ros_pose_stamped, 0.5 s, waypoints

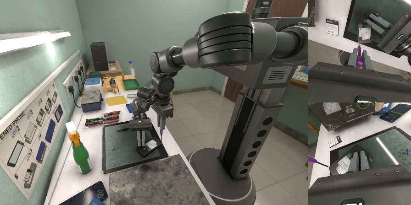R 618 155 29, 5 86 -51, 100 -5 0, 8. L 523 150 123, 0 0 -100, 29 -96 0, 16. Camera 636 651 521, -14 -87 -48, -99 16 0
right_pose: {position: {x: 0.6184, y: 0.1555, z: 0.0290}, orientation: {x: -0.631, y: -0.599, z: -0.359, w: 0.339}}
right_gripper: {position: 0.0079}
left_pose: {position: {x: 0.5232, y: 0.1500, z: 0.1230}, orientation: {x: 0.989, y: 0.148, z: 0.001, w: 0.001}}
left_gripper: {position: 0.0159}

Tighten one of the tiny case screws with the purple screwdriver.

right_pose: {position: {x: 0.6182, y: 0.1545, z: 0.0261}, orientation: {x: -0.633, y: -0.599, z: -0.357, w: 0.337}}
right_gripper: {position: 0.0090}
left_pose: {position: {x: 0.5214, y: 0.1537, z: 0.1230}, orientation: {x: 0.729, y: 0.685, z: -0.002, w: 0.001}}
left_gripper: {position: 0.0003}
